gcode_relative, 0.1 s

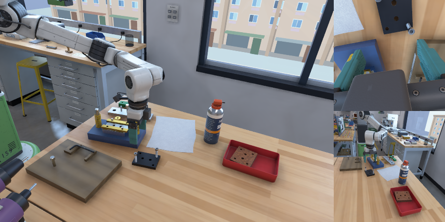R 914 -33 115, -2 0 -100, 14 -99 0, 88. Base. Camera 1281 -687 667, -31 80 -51, 92 38 4

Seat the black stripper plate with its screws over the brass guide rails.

G91 G1 X11.0 Y-4.2 Z-14.7
